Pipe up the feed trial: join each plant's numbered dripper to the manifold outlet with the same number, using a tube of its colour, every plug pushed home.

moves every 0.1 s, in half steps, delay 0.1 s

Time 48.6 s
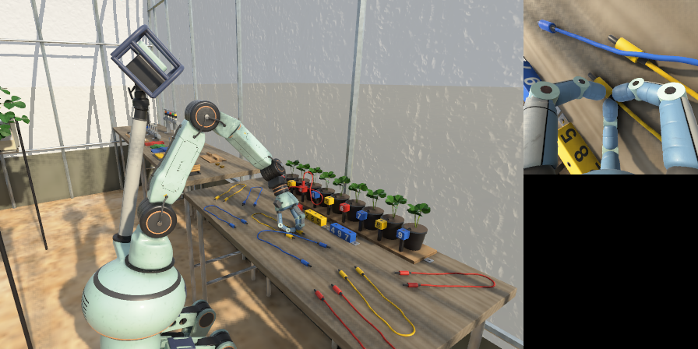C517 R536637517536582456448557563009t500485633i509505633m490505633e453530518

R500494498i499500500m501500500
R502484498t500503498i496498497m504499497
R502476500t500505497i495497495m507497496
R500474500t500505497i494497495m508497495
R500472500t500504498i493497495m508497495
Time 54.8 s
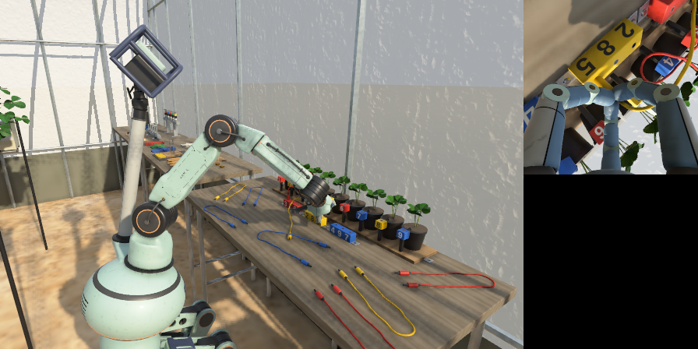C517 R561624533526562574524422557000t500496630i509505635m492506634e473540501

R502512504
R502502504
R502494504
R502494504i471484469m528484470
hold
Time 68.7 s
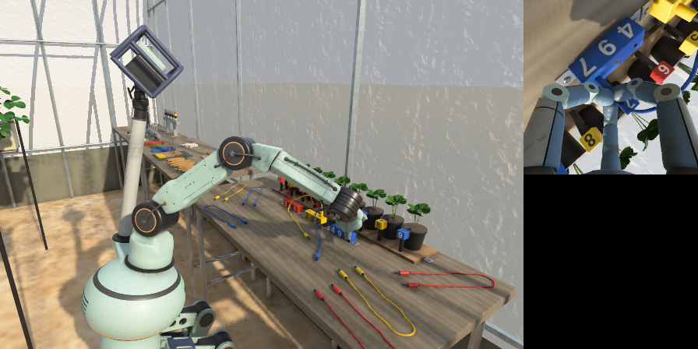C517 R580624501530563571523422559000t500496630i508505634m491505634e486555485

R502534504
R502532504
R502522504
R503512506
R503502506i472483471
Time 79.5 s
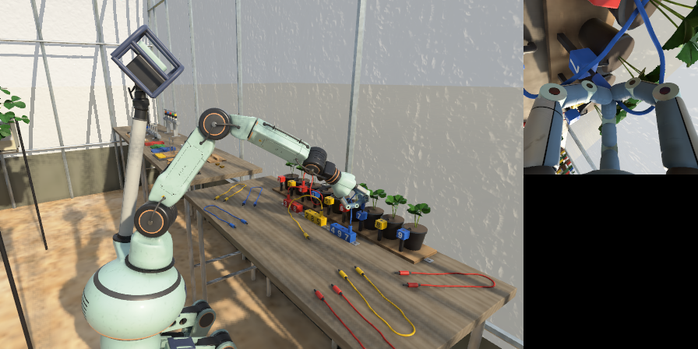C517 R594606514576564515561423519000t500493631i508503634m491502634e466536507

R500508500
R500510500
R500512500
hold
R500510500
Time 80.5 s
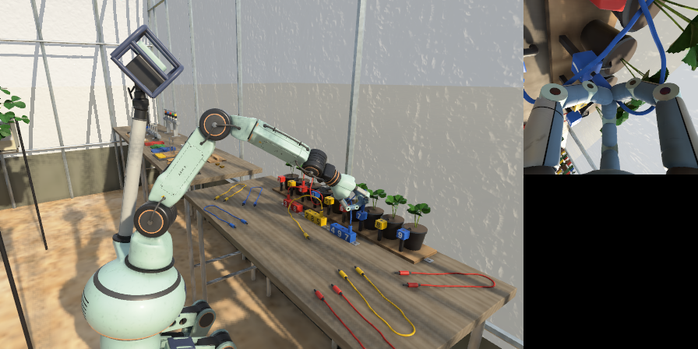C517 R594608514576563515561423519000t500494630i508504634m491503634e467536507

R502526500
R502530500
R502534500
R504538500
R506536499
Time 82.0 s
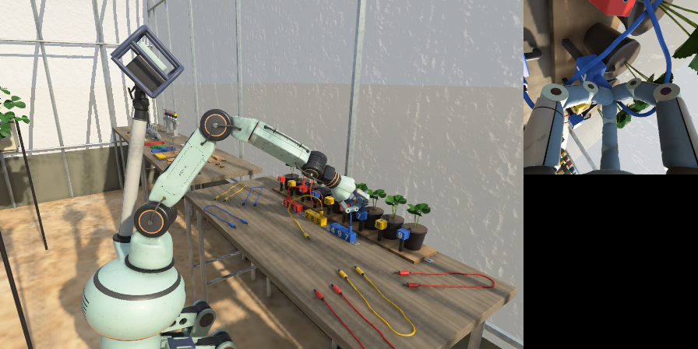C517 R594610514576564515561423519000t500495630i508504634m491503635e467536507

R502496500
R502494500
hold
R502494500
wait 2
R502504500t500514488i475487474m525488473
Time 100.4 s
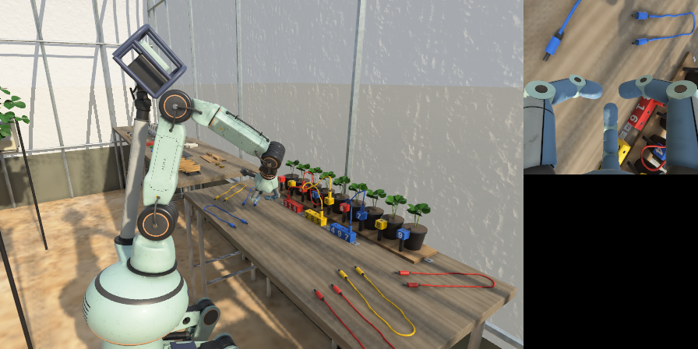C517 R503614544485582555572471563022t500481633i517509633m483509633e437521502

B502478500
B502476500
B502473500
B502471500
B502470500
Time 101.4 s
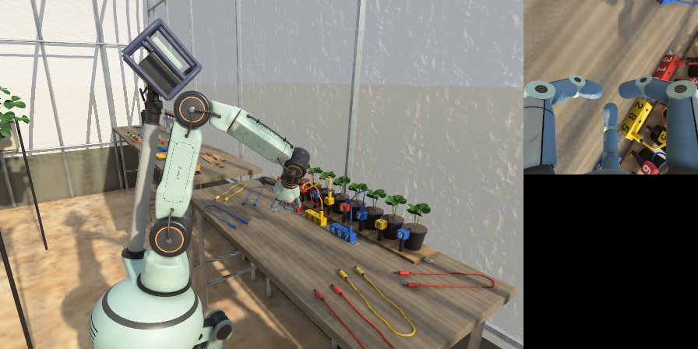C517 R521614519484582555572471563022t500481633i517509633m483509633e455521477

B503462500
B503461500
B503461500
B503461500
B503460500
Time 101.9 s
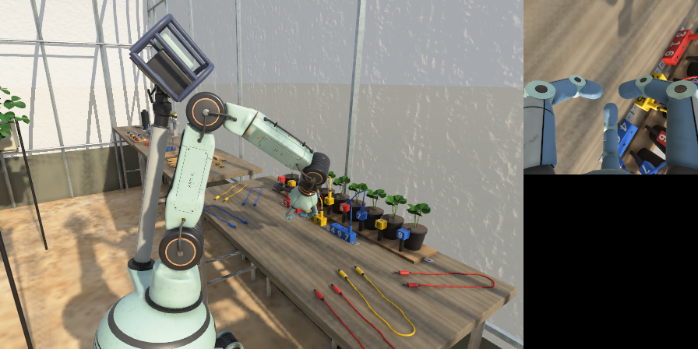C517 R533614502484582555572471563022t500481633i517509633m483509633e467521461

B503460500
B503460500
B504460500
B504461501
B503461501
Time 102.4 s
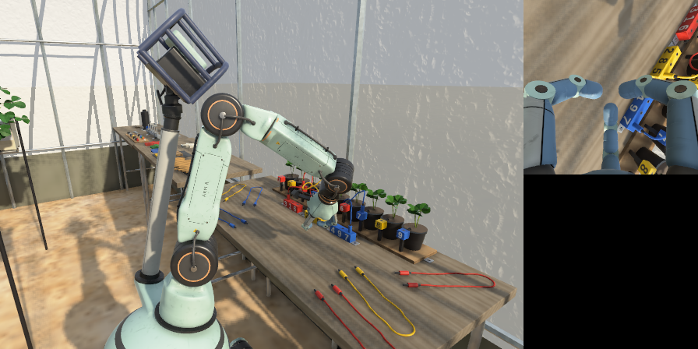C517 R546614484485582555572471563022t500481633i517509633m483509633e480521443

B503462500
B503463500
B503464500
B503465500
B502467500
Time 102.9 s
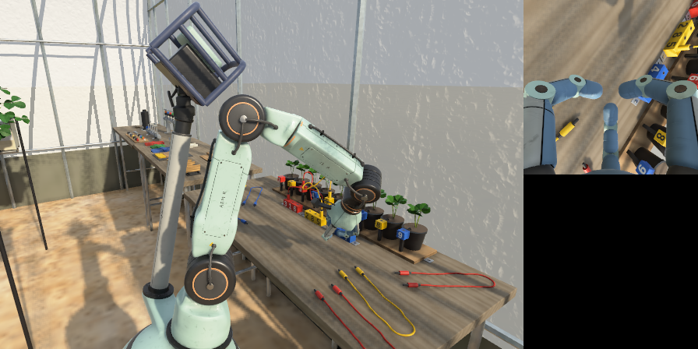C517 R559614468484582555572471563022t500481633i517509633m483509633e493521426

B502468500
B503469500
B503471500
B502473500
B502475500
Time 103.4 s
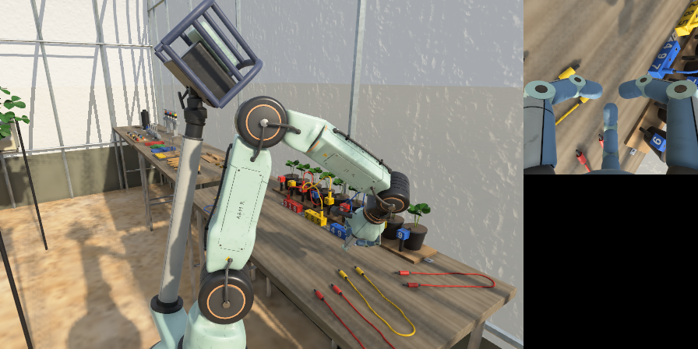C517 R569614453484582555572471563022t500481633i517509633m483509633e503521412

B502477500
B502480500
B501482500
B501484500
B501486500
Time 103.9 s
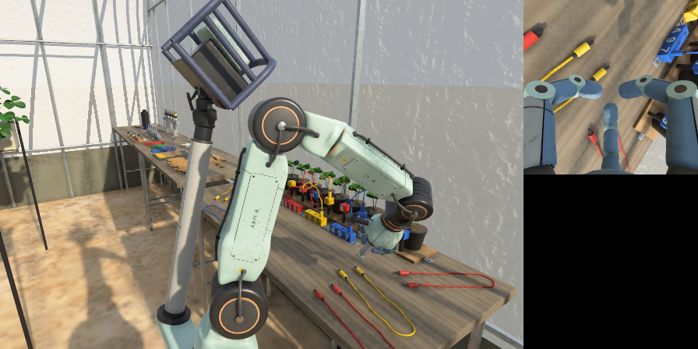C517 R576614444484582555572471563022t500481633i517509633m483509633e510521402

B501488500
B501491500
B501493500
hold
B500498500
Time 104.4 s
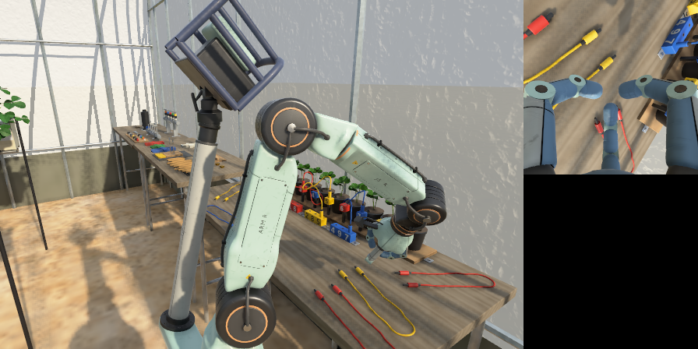C517 R580614439484582555572471563022t500481633i517509633m483509633e514521397

hold
hold
hold
hold
R495534510
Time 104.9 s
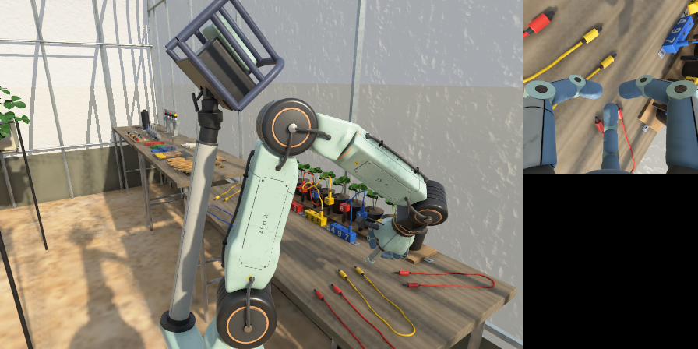C517 R580614439484582555572471563022t500481633i517509633m483509633e514521397

R492568521
R490582523
R490576521
R495546512
R498514504
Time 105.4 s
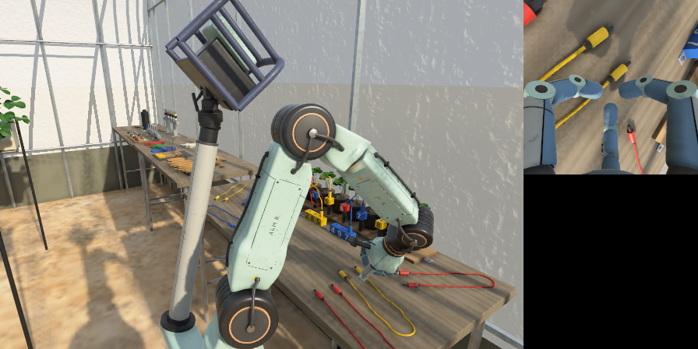C517 R578631444484582555572471563022t500481633i517509633m483509633e522524399

hold
hold
hold
R500502504
R499504506
R499506508
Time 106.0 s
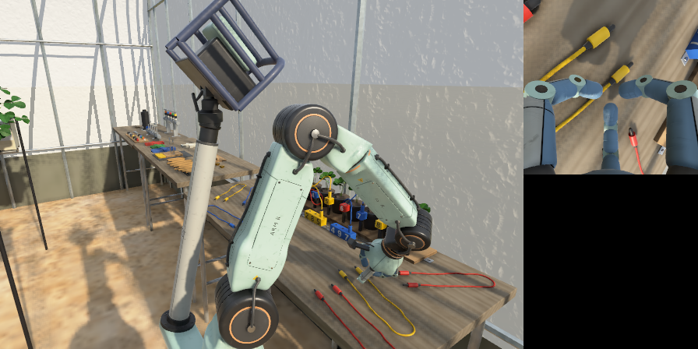C517 R578632444484582555572471563022t500481633i517509633m483509633e523524399

R499506508
R499506508
R497506508
R497506508
R499504508
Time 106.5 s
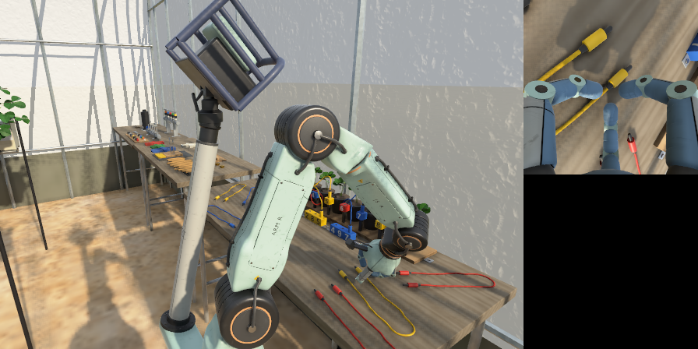C517 R577634446484582555572471563022t500481633i517509633m483509633e524524399

R499504508498500502500
R499506508
R499506508500500500500
R499506508
R498508504
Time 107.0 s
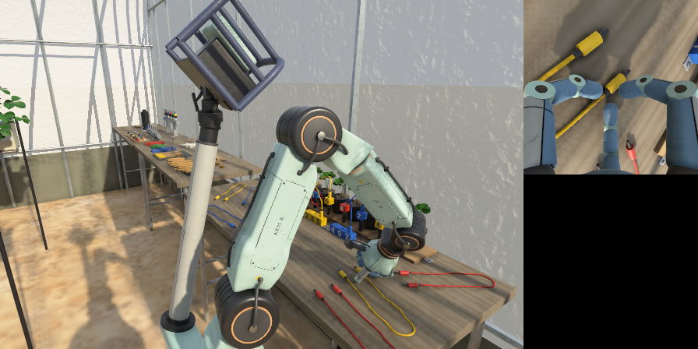C517 R577635448484582555572472564022t500481633i517509633m483509633e525525400

R500510502
R500510500
R500512500
R500500500
hold
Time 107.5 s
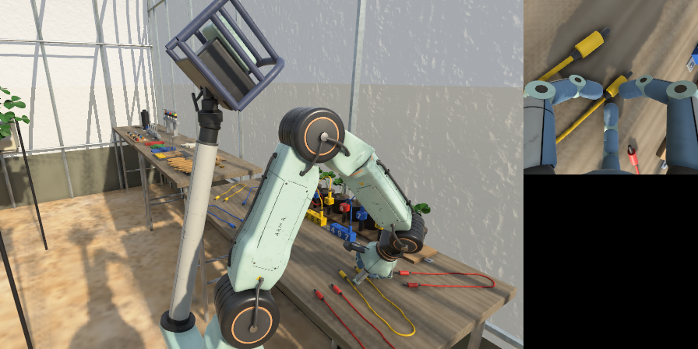C517 R577637449484582555572472563021t500481632i517509633m484510632e526525401

hold
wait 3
R500502500t500502500i498499500m502499500
Rt500504500i496498500m504497500
R500504500i496498500
Rt500504500i496498500m504497500
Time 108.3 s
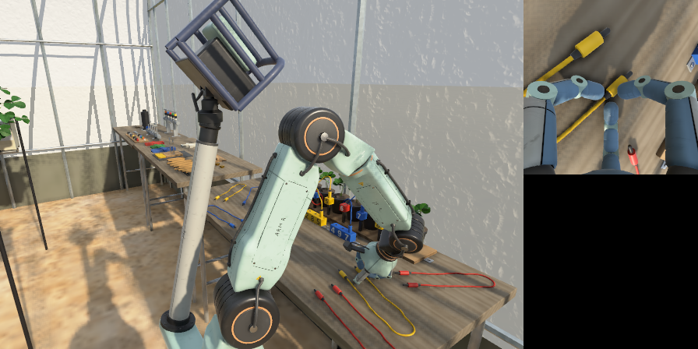C517 R577637449484582555572472564017t500484632i514508633m486508633e526525401

Rt500504500i496498500m504497500
R498504500t500504500i496498500m504497500
Rt500504500i499500500m504497500
R500502500t500504500i501500500m504498500
R502494500t500499500i499499499m501500499
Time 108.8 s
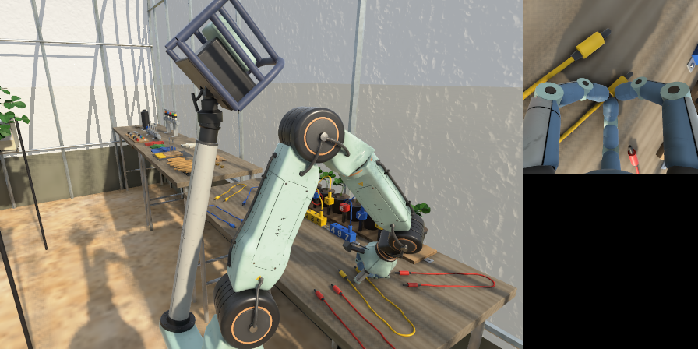C517 R576637449484582555572472563008t500489633i512507633m491505633e526525401

R500486500t500502498i495497497m504498497
R500476500t500504497i492496496m506496495
R500472500t500503498i495498498m504497497
R500472500t500504498i497498499m505496497
R500476500i498499499m505496496
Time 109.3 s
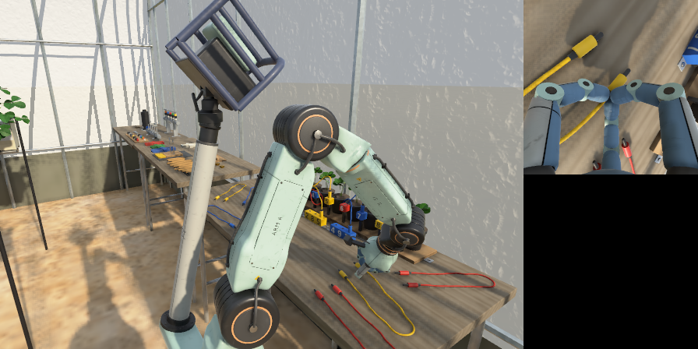C517 R576632449484582555572472563003t500489632i507504630m492506633e523524400

R500486500t500504497i498499499m506495495
Rt500505497
Rt500504498i499499500m505496496
Ri498499499m506495495
R498498502500500498500t500506497i496498498m508494494
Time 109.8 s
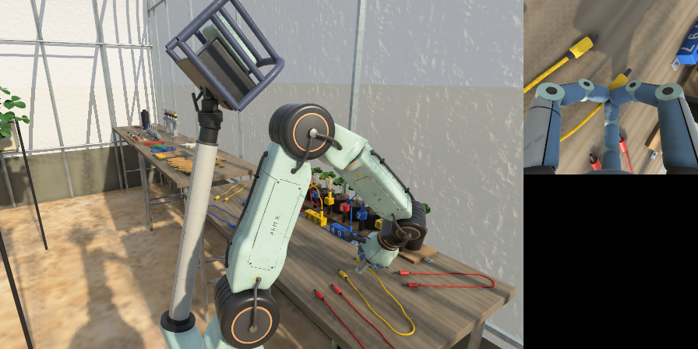C517 R576629449484582555572472564002t500490632i507504630m492506633e521524399

R491486515497498494500t500509494i492495494m512491490
R479474532491492487500t500510493i491495494m513491489
R459472556480484478500t500510493i491495493m514490488
R444474577473480470500t500511492m515490487
R443476583473480468500i490495492m515489487
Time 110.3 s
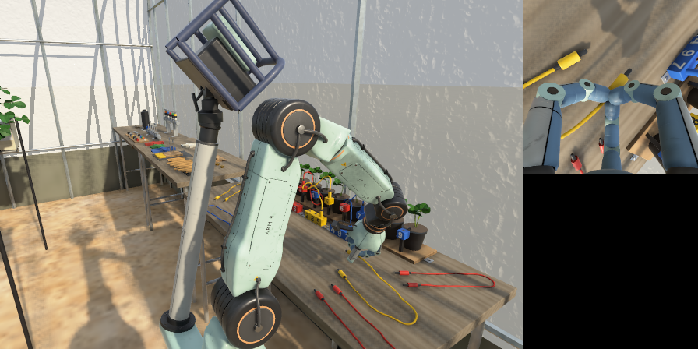C517 R570625458491589544563471572001t500491633i505503630m493506633e514521397

R447480581475480470500t500512491i489494491m516489485
R450482577477482472500m516488485
R450484577477482472500t500513490i488493490m517488484
R449482581475480470500i487493489m518487483
R445482587473478466500
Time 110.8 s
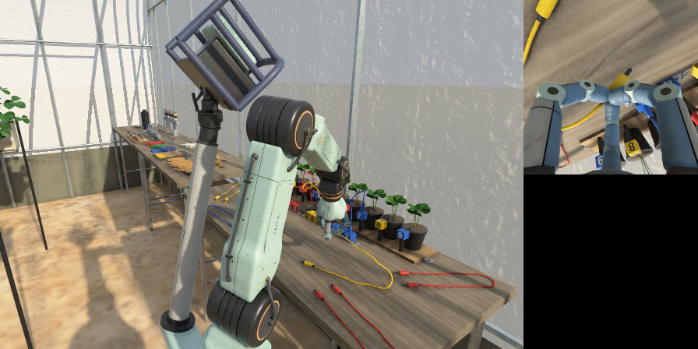C517 R557620479511597522540475588000t500491633i505503630m493506633e512521396

R444482593471478464500t500514489i486492488m519487482
R448482597471478462500t500515489i486492487m520486481
R461482602471476462500t500516488i485492486m520486480
R475484605471476462500t500516487i484491485m521486479
R493486605469476463500t500517487m521485478
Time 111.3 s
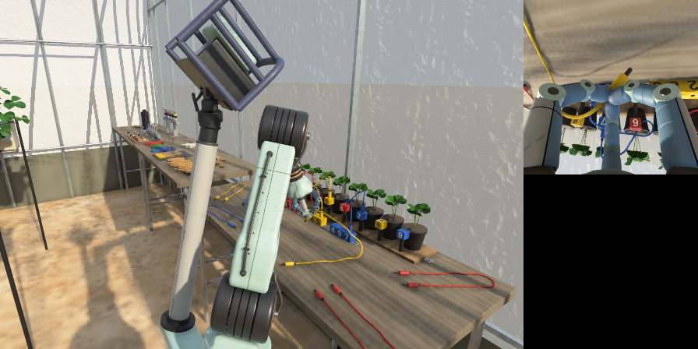C517 R545614505542591500514493599000t500491633i505503630m493506634e514527420

R509490606468476461500t500517486i483490484m522485477
R525494602469476463500t500518486i482490483m523484476
R534498597471476464500t500518485i482490482m523484475
R539512585475480468500t500519484i481489481m524484474
R538528569480484474500m524483473
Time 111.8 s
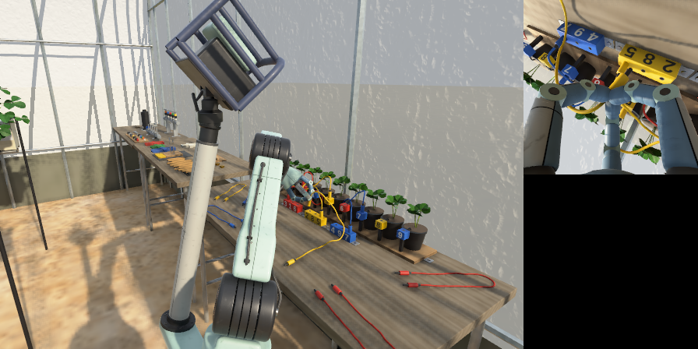C517 R550611533570570489495521598000t500491633i505503630m493507634e508548453

R532534541486488483500t500520483i480488479m525483472
R521532514
R512518499t500519484i481489481m524483474
R506508499t500515488i485491486m520485480
R502502500i485491487
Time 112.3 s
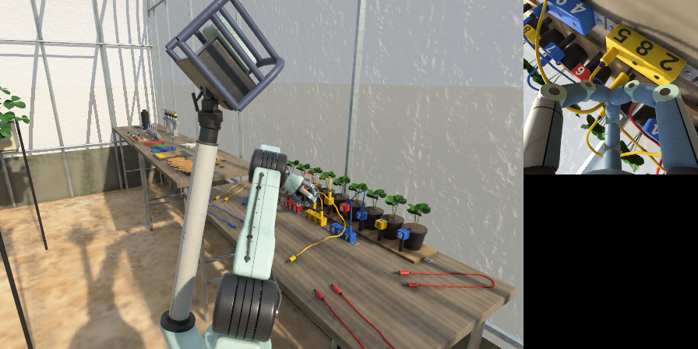C517 R556617540578562488491529595000t500492633i505503630m494507634e507561463

hold
R500502498500500498500m520486480
R500508498504500496500
R500514496505500494500
R502512498
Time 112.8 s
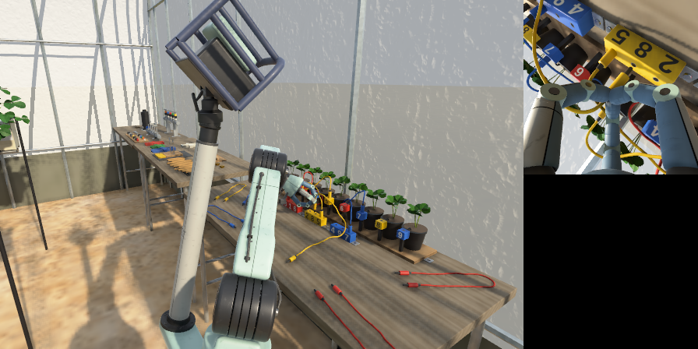C517 R556618540579560489492528596000t500492633i505503631m494507634e507561463

R504508502
R506506503
R508504503
R508504501
R506506501
